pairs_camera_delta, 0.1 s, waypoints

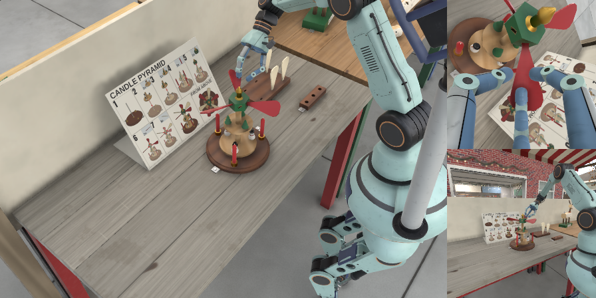R 64 -246 1422, -39 92 11, -92 -39 -2, 26, tips 0 -21 146, 18 10 146, -18 10 147. Base. Camera 1149, -1 -67 -74

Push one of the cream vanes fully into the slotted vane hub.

position x=+29 y=-22 z=+33 rotation rx=+7.8 ry=-1.7 rz=-5.2 grip=+1 thumb thumb_x=+0 thumb_y=-1 thumb_z=+0 index index_x=+0 index_y=+0 index_z=+0 middle middle_x=+0 middle_y=+0 middle_z=+0 | base forward=+0 left=+0 turn_left=+0.0
